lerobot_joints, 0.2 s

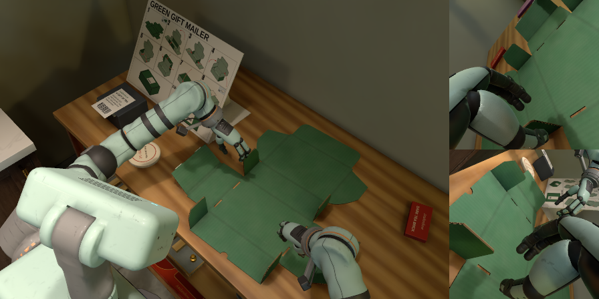R joints 46 43 -28 116 94 -87 1, 470 -87 926, 22 5 -97, 17 98 9, 36, tips 13 15 104, 18 63 105, 3 64 105. L joints 54 41 -17 79 111 -100 -23, 586 197 927, 12 -6 -99, -20 98 -8, 37, tips 13 -16 105, 18 -66 105, 4 -65 105. Torso joints 223. Base. Camera -9 -312 1865, 48 44 -76, 66 -75 -1
{"right_j1.pos": 45.9, "right_j2.pos": 42.8, "right_j3.pos": -28.4, "right_j4.pos": 116.3, "right_j5.pos": 93.7, "right_j6.pos": -87.1, "right_j7.pos": 0.7, "right_grip.pos": 45, "right_thumb_x.pos": 12.8, "right_thumb_y.pos": 15.1, "right_thumb_z.pos": 104.4, "right_index_x.pos": 17.8, "right_index_y.pos": 63.1, "right_index_z.pos": 105.1, "right_middle_x.pos": 3.4, "right_middle_y.pos": 64.4, "right_middle_z.pos": 105.2, "left_j1.pos": 53.8, "left_j2.pos": 40.6, "left_j3.pos": -16.8, "left_j4.pos": 79.3, "left_j5.pos": 111.2, "left_j6.pos": -99.5, "left_j7.pos": -23.0, "left_grip.pos": 46, "left_thumb_x.pos": 12.7, "left_thumb_y.pos": -15.5, "left_thumb_z.pos": 104.5, "left_index_x.pos": 17.7, "left_index_y.pos": -65.7, "left_index_z.pos": 105.4, "left_middle_x.pos": 3.6, "left_middle_y.pos": -64.7, "left_middle_z.pos": 105.4, "t1.pos": 223.2, "forward.pos": 0.0, "left.pos": 0.0, "turn_left.pos": 0.0}

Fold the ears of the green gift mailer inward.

{"right_j1.pos": 45.3, "right_j2.pos": 42.9, "right_j3.pos": -30.7, "right_j4.pos": 121.0, "right_j5.pos": 91.2, "right_j6.pos": -88.1, "right_j7.pos": 1.2, "right_grip.pos": 41, "right_thumb_x.pos": 12.8, "right_thumb_y.pos": 17.7, "right_thumb_z.pos": 104.4, "right_index_x.pos": 18.0, "right_index_y.pos": 61.3, "right_index_z.pos": 105.1, "right_middle_x.pos": 3.4, "right_middle_y.pos": 65.4, "right_middle_z.pos": 105.1, "left_j1.pos": 56.9, "left_j2.pos": 38.2, "left_j3.pos": -18.3, "left_j4.pos": 74.7, "left_j5.pos": 109.6, "left_j6.pos": -100.5, "left_j7.pos": -27.7, "left_grip.pos": 39, "left_thumb_x.pos": 12.7, "left_thumb_y.pos": -17.8, "left_thumb_z.pos": 104.5, "left_index_x.pos": 17.7, "left_index_y.pos": -60.7, "left_index_z.pos": 105.4, "left_middle_x.pos": 3.6, "left_middle_y.pos": -60.7, "left_middle_z.pos": 105.4, "t1.pos": 223.2, "forward.pos": 0.0, "left.pos": -0.2, "turn_left.pos": 0.0}
